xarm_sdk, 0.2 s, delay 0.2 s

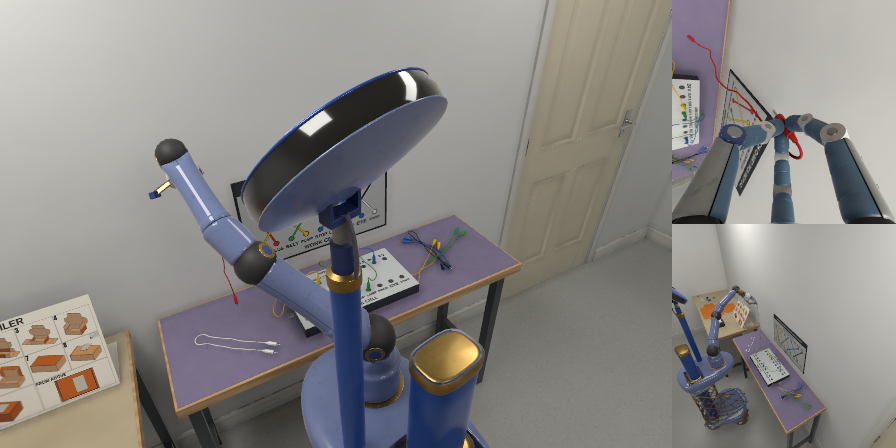R 663 185 561, 67 -22 -70, 67 -22 71, 7, tips 0 -9 144, 12 4 146, -12 4 146. Base. Camera -493 440 1157, 69 -45 -57, -58 -82 -6
arm.set_servo_cartesian([662.9, 185.0, 560.6, 134.8, 0.0, 71.8])
arm.set_gripper_position(39)
arm.move_thumb(0.0, -8.7, 144.3)
arm.move_index(11.7, 3.9, 146.0)
arm.move_middle(-12.3, 3.7, 146.3)
base.move(0.0, 0.0, 0.0)

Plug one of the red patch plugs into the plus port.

arm.set_servo_cartesian([664.4, 205.1, 477.6, 135.2, 0.6, 68.4])
arm.set_gripper_position(0)
arm.move_thumb(0.0, -8.0, 144.5)
arm.move_index(3.1, 2.1, 142.1)
arm.move_middle(-4.0, 2.1, 142.8)
